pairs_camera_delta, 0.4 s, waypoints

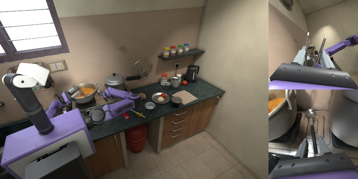R -308 72 1359, -42 25 87, 79 -36 49, 36. L -480 6 1087, 79 -60 12, 59 69 -42, 49. Base. Camera 974, -5 -83 -55

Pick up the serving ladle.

R: position x=-18 y=+14 z=+41 rotation rx=+0.0 ry=-0.4 rz=-0.3 | L: position x=+0 y=+0 z=+0 rotation rx=+0.3 ry=+0.0 rz=+0.3 grip=-10 | base forward=+0 left=+0 turn_left=+0.0
